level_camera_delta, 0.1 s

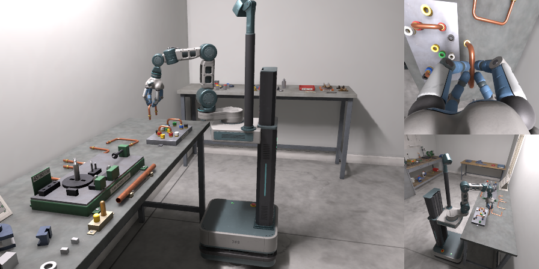R -307 402 1962, -21 98 4, -53 -15 84, 17, tips 0 -16 157, 19 0 157, 0 19 157, -17 0 157. Base. Camera 606, -1 29 96, 100 2 0

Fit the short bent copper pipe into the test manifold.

R538507456500502499485t500513494i481500491m500483491r516500491 B500500500
